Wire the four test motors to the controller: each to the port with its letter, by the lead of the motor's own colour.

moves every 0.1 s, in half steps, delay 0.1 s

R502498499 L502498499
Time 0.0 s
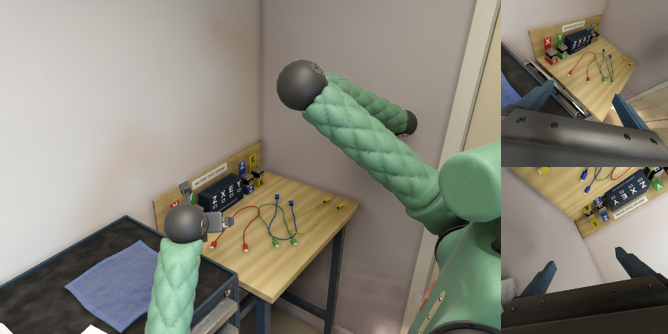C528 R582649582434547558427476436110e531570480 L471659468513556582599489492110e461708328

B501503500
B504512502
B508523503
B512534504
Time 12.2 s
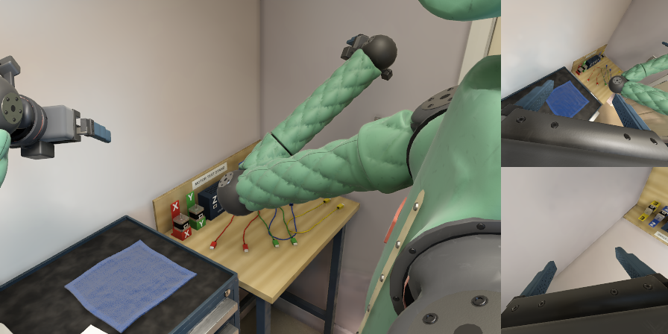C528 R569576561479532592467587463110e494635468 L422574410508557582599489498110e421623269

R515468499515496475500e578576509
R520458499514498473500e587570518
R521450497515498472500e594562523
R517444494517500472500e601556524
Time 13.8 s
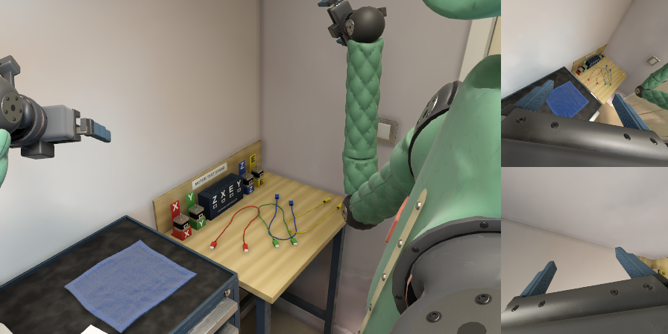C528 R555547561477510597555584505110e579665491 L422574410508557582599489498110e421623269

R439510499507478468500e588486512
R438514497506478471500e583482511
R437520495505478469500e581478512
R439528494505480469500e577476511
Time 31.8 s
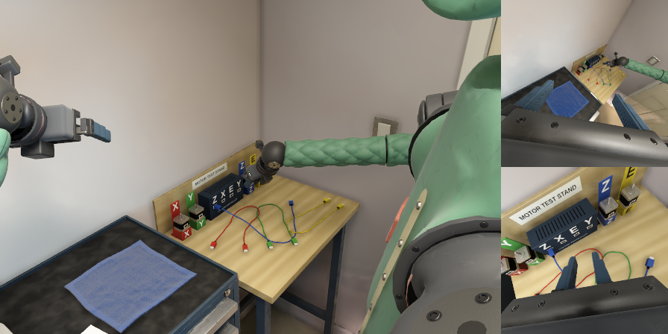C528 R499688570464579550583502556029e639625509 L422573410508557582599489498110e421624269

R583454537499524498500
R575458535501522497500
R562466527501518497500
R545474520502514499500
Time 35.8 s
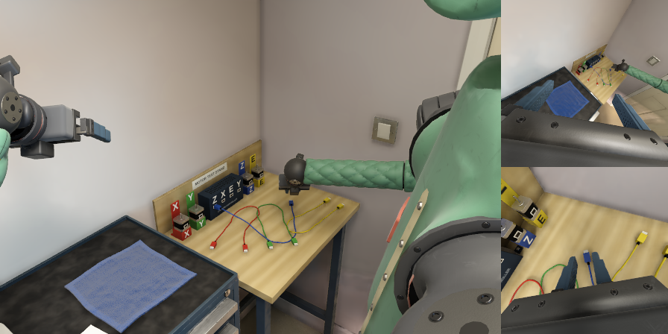C528 R537707585501576565600500498029e648641494 L422573410508557582599489498110e421624268

R502550513500496500500e472518502
R502542513e474518502
R503534505
R502522504
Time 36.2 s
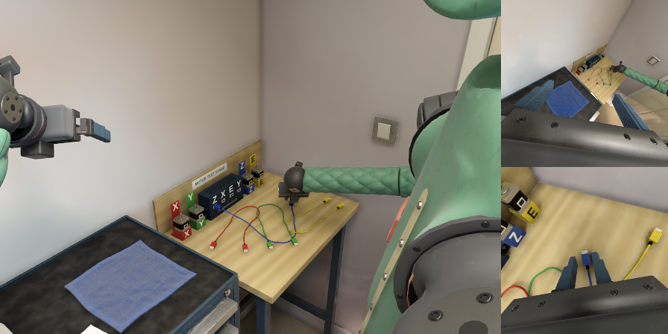C528 R537717589500576565600500500029e645644493 L422574410508557582599489498110e421624268

R502514499
R503506496
R501500497
hold
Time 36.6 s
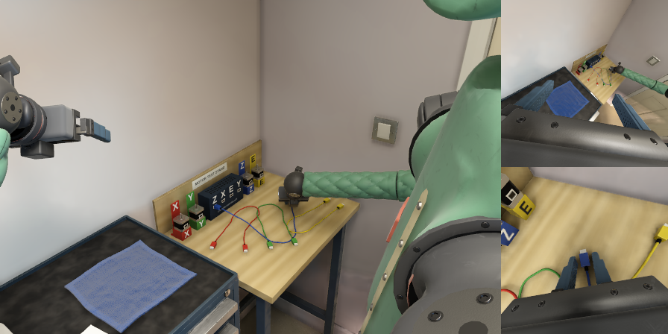C528 R537722589500576565600500500029e644646493 L422573410508557582599489498110e421624268

R501496497500498500472
hold
hold
hold
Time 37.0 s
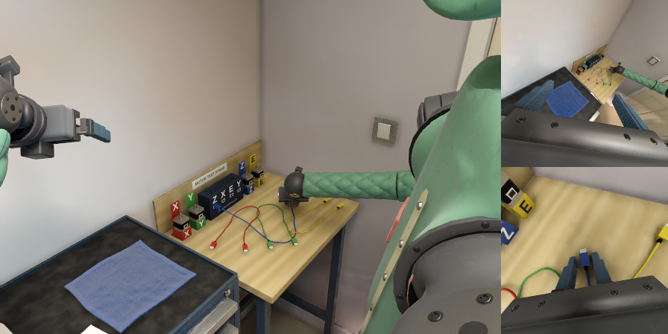C528 R537722589500576565600500501015e644646493 L422573410508557582599489498110e421624268

hold
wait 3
R502490499
R501484497
R497474499499494498500
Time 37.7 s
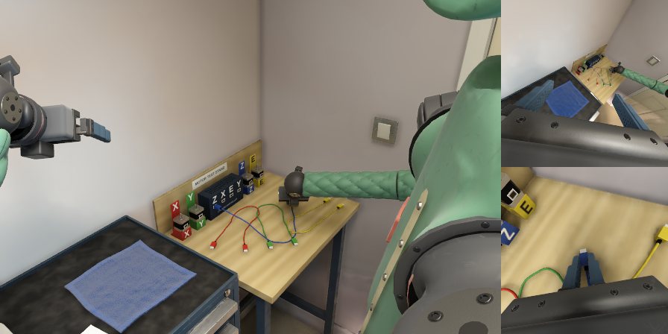C528 R537721589500576565600500501015e644646493 L422573410508557582599489498110e421624268

R492462502497486499500
R487450506495478498500
R481446507493472499500e504440540
R472448511493466499500
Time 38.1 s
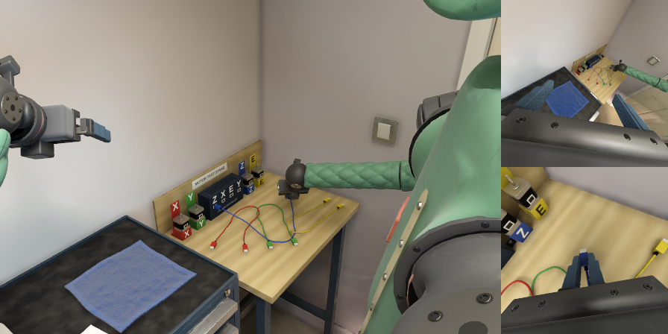C528 R535713590493578563599499512015e646639496 L422573410508557582599489498110e421624268

R463454516493464499500
R453470518496464500500
R443478524496462502500
R441488524498462501500
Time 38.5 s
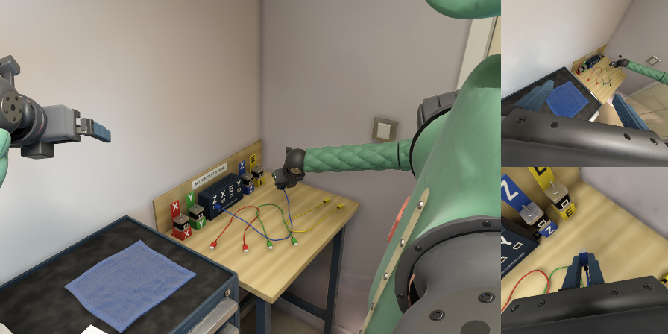C528 R525706594478580555592499538015e646626505 L422573410508557582599489498110e421623268

R439492525501462502500
R443498525502462504500
R448502525503462505500
R456508524504464505500
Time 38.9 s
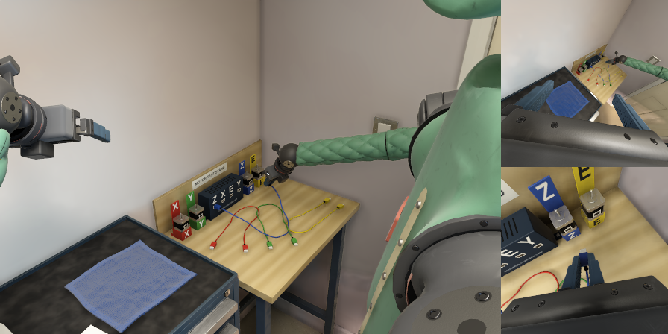C528 R512706601462580547578501563015e638620512 L422574410508557582599489498110e421623268

R465512519507468505500
R473510518507474505500
R478508515504480505500
R485502510
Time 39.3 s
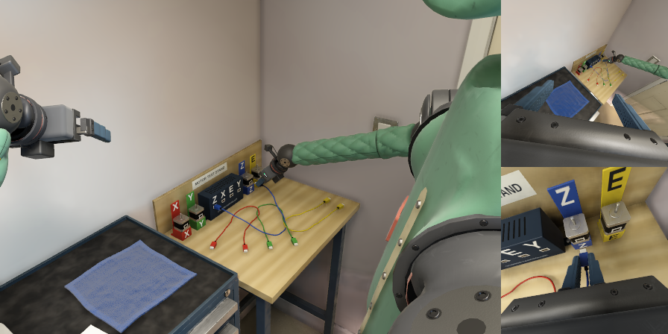C528 R505709606450576540562500578015e630620515 L422573410508557582599489498110e421623268

R493498504501496502500
R499496498
R501496497
hold
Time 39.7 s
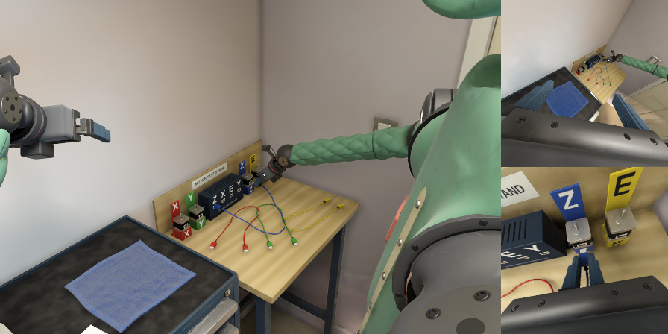C528 R503710607447576539560501580015e628621516 L422573410508557582599489498110e421623268

hold
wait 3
R505494496
hold
hold
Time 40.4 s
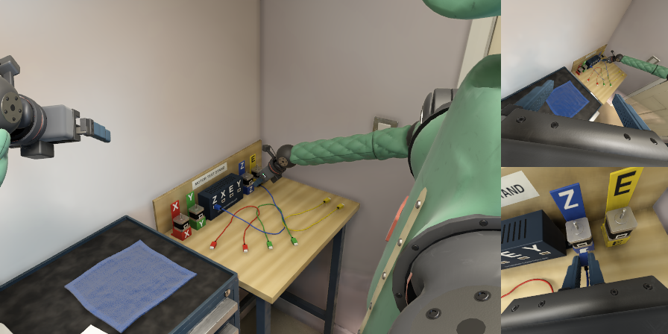C528 R503710607447576539560500580015e628621516 L422573410508557582599489498110e421623268

hold
R499496498
R496496500
R495496503
R495496503
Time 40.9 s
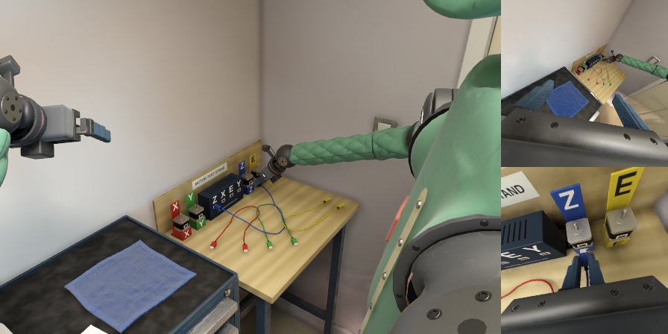C528 R502710607447576539560501580015e627622516 L422573410508557582599489498110e421623268

R495496503
R493494504
R495494503
R496496502
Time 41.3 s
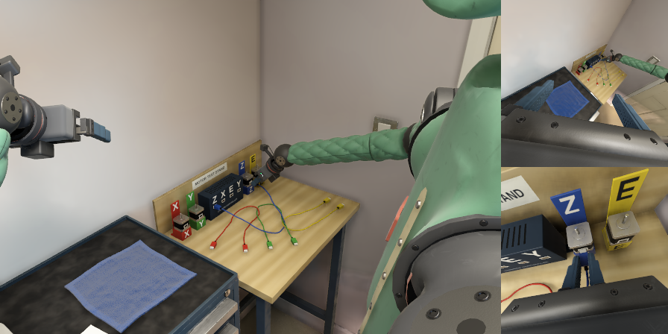C528 R500710609447576539560501580015e625623516 L423573410508557582599489498110e421623268

hold
hold
hold
R498496501
R495496503503500501500
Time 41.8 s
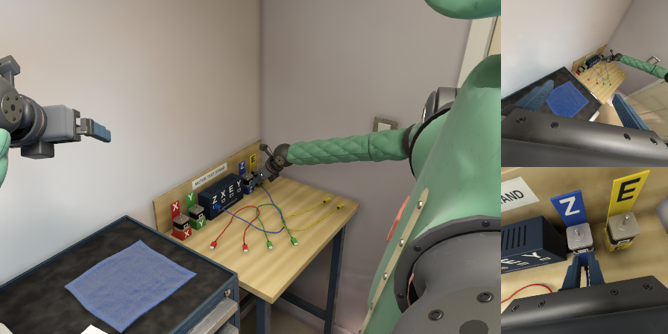C528 R500710609448576539560500580015e624623516 L422573410508557582599489498110e421623268

R491496504504500503500
R488496508504500505500
R488496508504500505500
R489496505504500505500
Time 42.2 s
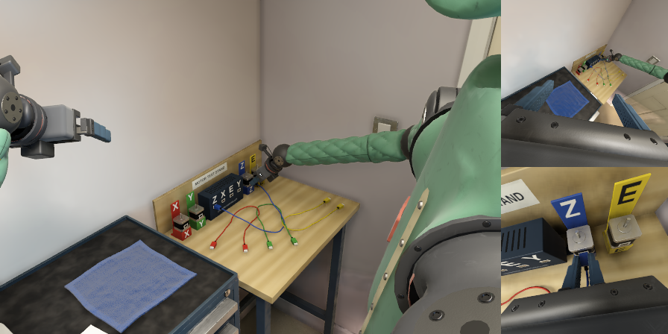C528 R499710609447575540560500580015e623625515 L423573410508557582599489498110e421623268

hold
hold
R492496506
hold
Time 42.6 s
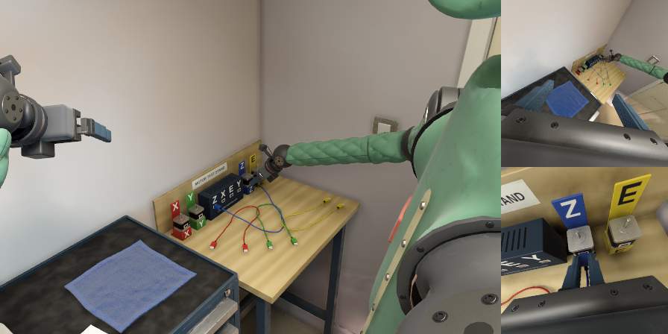C528 R499710610446574540559500580015e623625515 L423573410508557582599489498110e421624269

hold
R493496504501502502500
R496496502
R499496498500500500500
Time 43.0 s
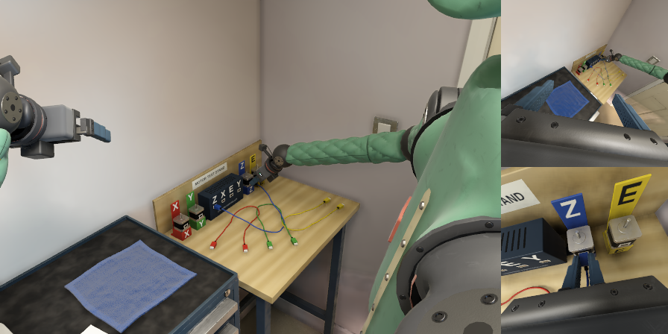C528 R499710609447575540560500580015e623625515 L422573410508557582599489498110e421624269

R503494496
hold
hold
R502494495500500500500
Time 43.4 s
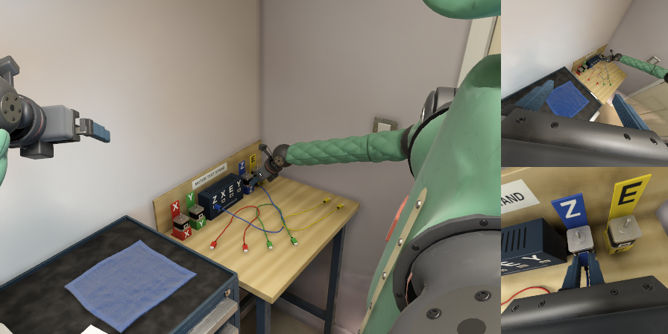C528 R499710609447575540560500580015e624624515 L422574410508557582599489498110e421623268

hold
R502494495500500500514
hold
hold
hold
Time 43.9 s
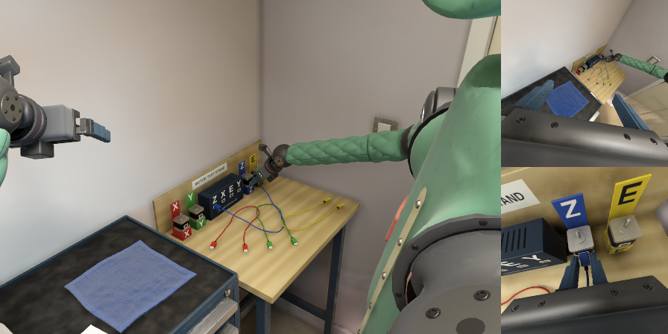C528 R499710609447575540560500580029e624624515 L422573410508557582599489498110e421623268

hold
hold
R503492496
R506484495500502500500
R513474489497508499500
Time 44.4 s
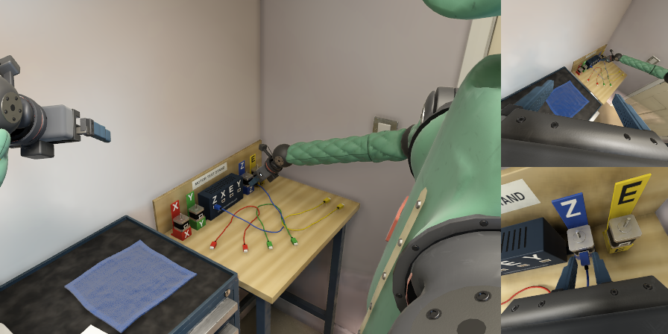C528 R499710609447575539560500580029e624624515 L422573410508557582599489498110e421623268

R521468483495512498500
R531464476495520498500
R541464474492528497500
R547470473492532497500e522484500
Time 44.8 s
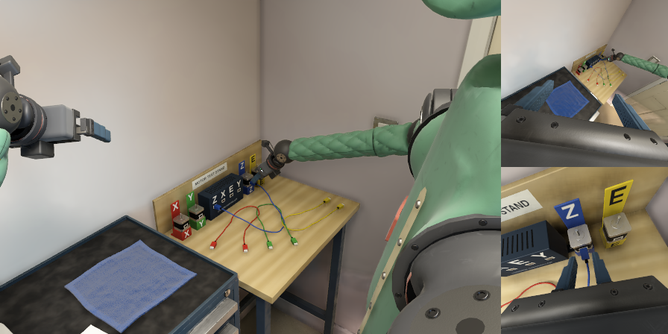C528 R504704606453577543569502573029e632617516 L422573410508557582599489498110e421623268

R549478474492534497500
R552488479492536497500
R554494483492538497500
R557498484495538498500
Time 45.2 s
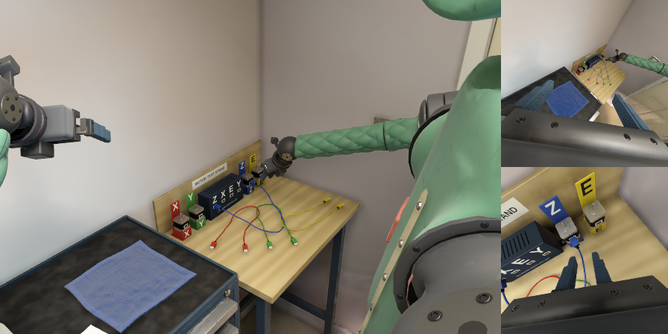C528 R513700602464580548583504555029e637614515 L422573410508557582599489498110e421624268

R557498484496536497500
R557500485496536497500
R555500484497538499500
R557502485497538499500e504528485
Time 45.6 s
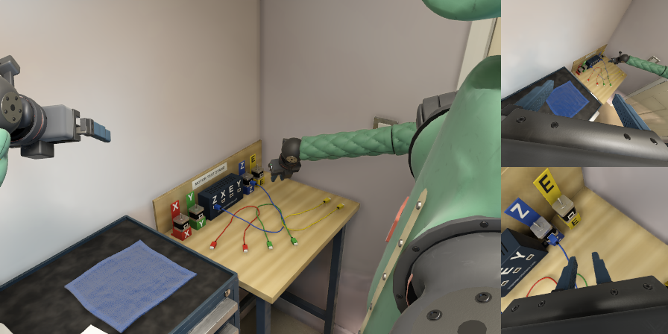C528 R525701599479583552595504531029e642617512 L422573410508557582599489498110e421624268

R555500484499536498500e503522488
R555502484498536496500
R555500484498538496500
R555500484501538497500
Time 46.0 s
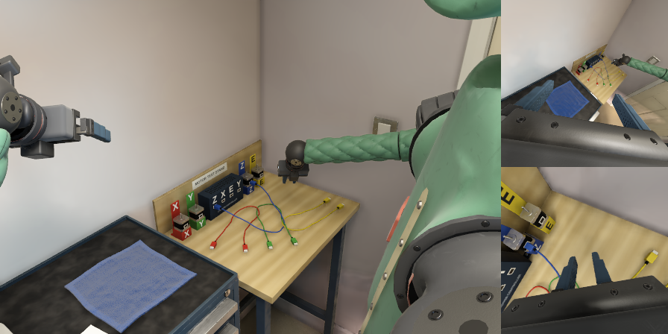C528 R536702596495584554600504504029e646621508 L422573410508557582599489498110e421624268

R557500485503538496500
R559502484503536496500e497520490
R557500484503536496500
R557500484505536496500
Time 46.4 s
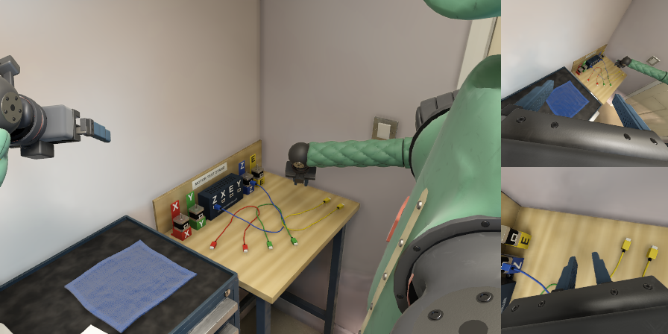C528 R548703593512583554597502476029e649625504 L422573410508557582599489498110e421623268

R557502485505536493500
R557502485505536493500
R555500484508536494500e494520492
R552500484509532496500e495516494
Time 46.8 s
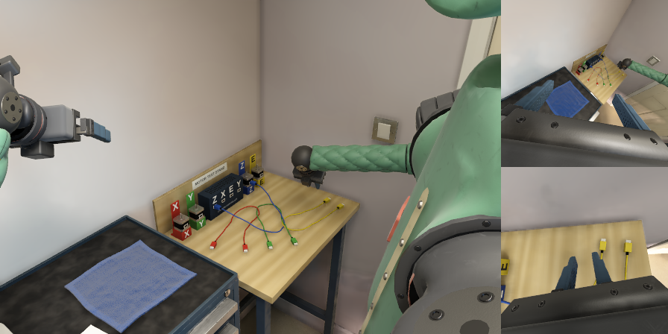C528 R561704590531580551585499448029e651630499 L422573410508557582599489498110e421624268

R545500487509526496500
R533498490506518495500
R520496495503512496500
R509496496502506499500
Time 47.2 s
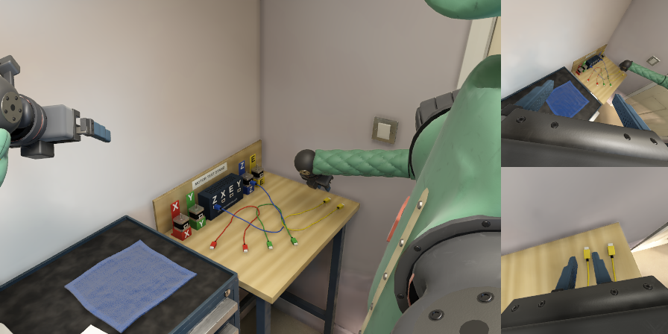C528 R569705588542576549576500435029e652632498 L422573410508557582599489498110e421624268

hold
hold
hold
R503504501
R504516505500502500500
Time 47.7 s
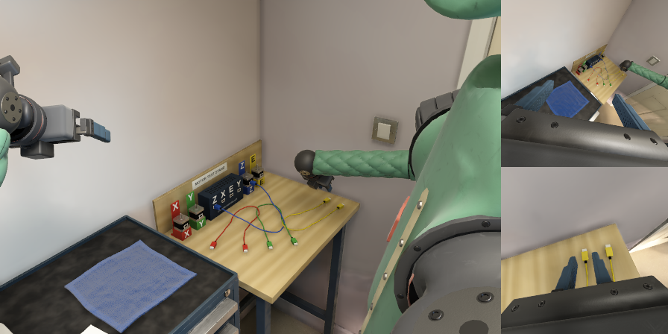C528 R570705588544576548574500433029e652633497 L422574410508557582599489498110e421624268

R509534509500506500500
R511546514500506500500e467524505
R511548517500506500500
R510544515502506499500
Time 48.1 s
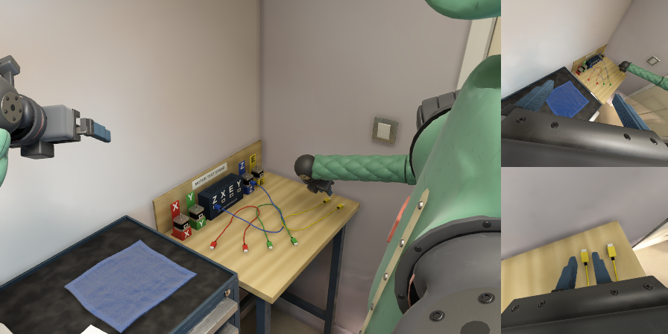C528 R572712591545576547572500431029e649636497 L422573410508557582599489498110e421624268

R506534508
R503522501
R503512496
R503506496
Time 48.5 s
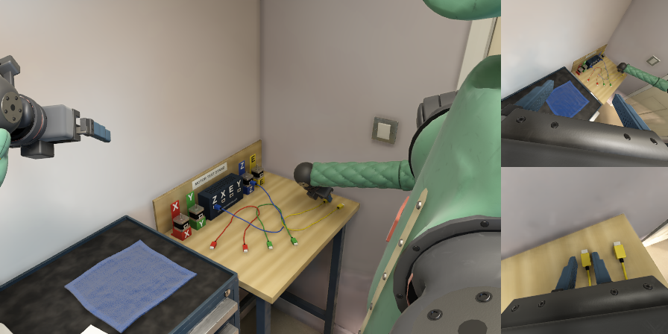C528 R573721593547575546570500429029e645640496 L422573410508557582599489498110e421624268

hold
hold
R501496497500500500472
R501496497
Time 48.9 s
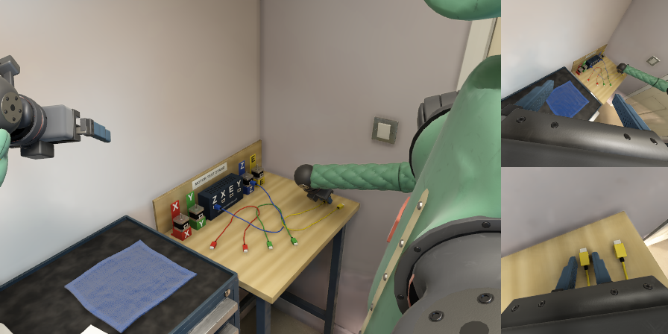C528 R573722593547575546570500429029e645641496 L422573410508557582599489498110e421624268

hold
hold
hold
hold
R501492497
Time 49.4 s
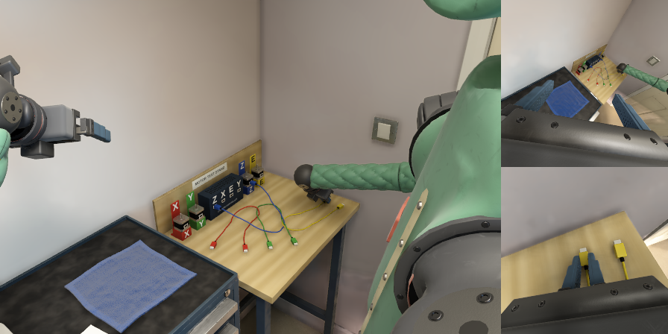C528 R573722593547575546570500429015e644641496 L422573410508557582599489498110e421624268

R499484498
R496472495497494504500
R488460495495488504500e508476512
R480448492494480505500e514466515
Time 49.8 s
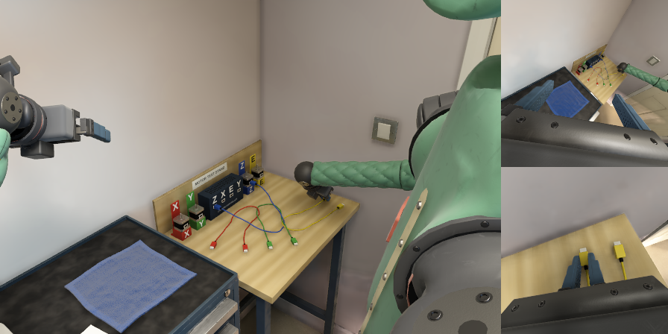C528 R572718593544577546572500431015e646640496 L422574410508557582599489498110e421624268

R471442492494472505500e515464517
R461448488492468506500e511468514
R448456485492466506500e503472516
R439466485494464505500e495476518
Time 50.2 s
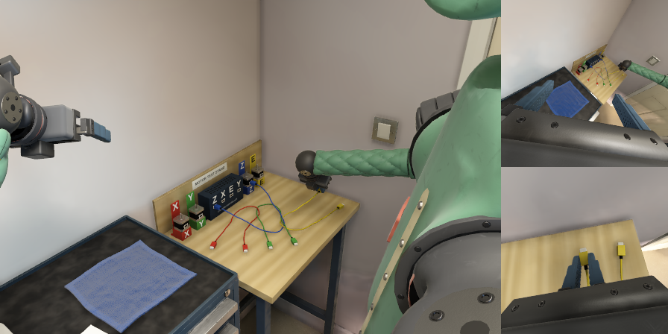C528 R564708591531581550585500447015e651631499 L423573410508556582599489498110e421624268

R434476483496464506500e488484517
R430478483496462506500e485484519
R429478481498462505500e483486520
R428478480498462505500e479486521
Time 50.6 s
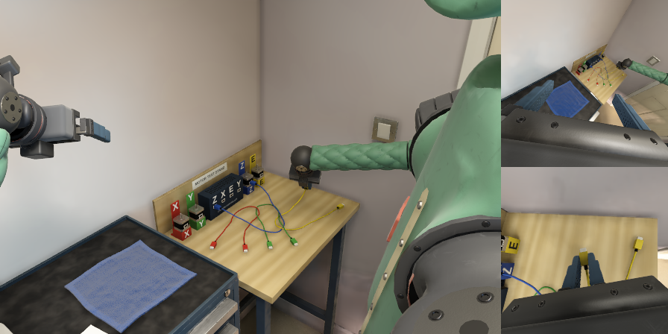C528 R550703588514583554596502472015e651626502 L422574410508557582599489498110e421623268

R430480481500464504500e477484522
R429482481499464503500
R429486481499462503500
R429490481502462504500
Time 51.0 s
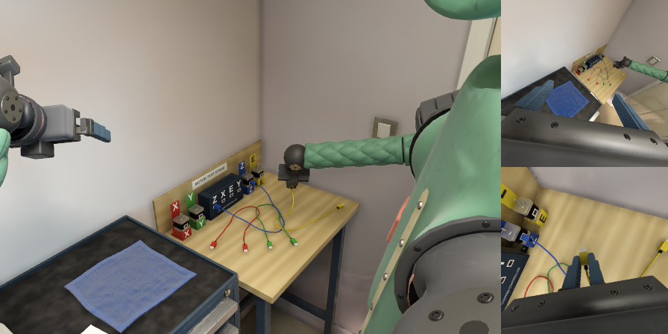C528 R534700585497584555600504499015e649622506 L422573410508557582599489498110e421624268

R430496481502462504500
R428502480504462503500
R431506482503464501500e459502520
R429508481503464501500e456504519
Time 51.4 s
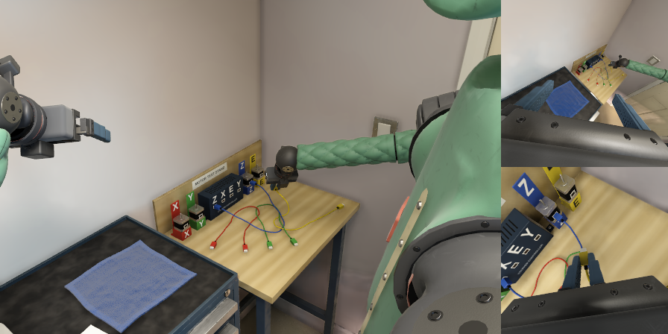C528 R518701581481583553596505527015e644620509 L422573410508557582599489498110e421624268

R427506482504462503500
R428508480506462504500
R433508481505464502500
R436510487507464501500
